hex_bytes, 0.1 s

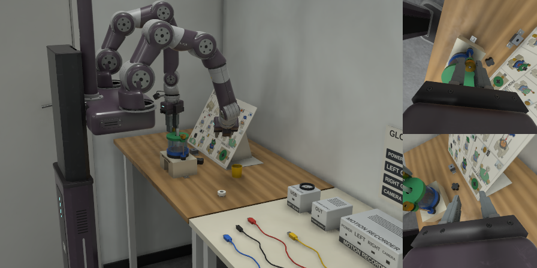R 89 618 1961, -7 64 76, 100 0 9, 44. L -128 629 2071, -1 100 0, 74 0 68, 24. Base. Camera 803, 0 30 95, 100 0 0

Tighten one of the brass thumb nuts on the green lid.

8008008008008008008768008008007FC801A76FF1800800800
